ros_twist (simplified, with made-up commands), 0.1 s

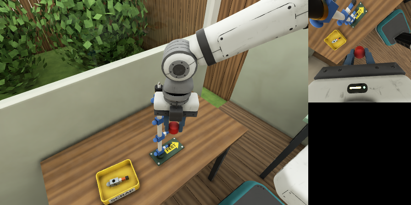R 415 440 360, 0 0 -100, -59 -81 0, 31. Camera 174 643 751, 64 -37 -68, -52 -85 -3

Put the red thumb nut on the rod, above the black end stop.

twist: {linear: {x: 0.040, y: 0.000, z: 0.260}, angular: {x: 0.00, y: 0.04, z: 1.47}}
gripper: {position: 0.000}
